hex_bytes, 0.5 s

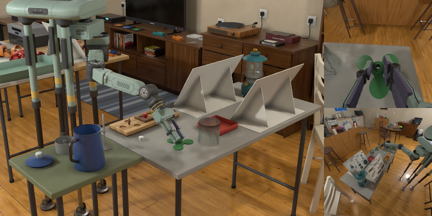R 68 837 1777, 54 66 -52, -69 1 -72, 26. Base. Camera 920, 0 37 93, 100 0 0

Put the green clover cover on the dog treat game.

6367B13046377F89A3E60800800800
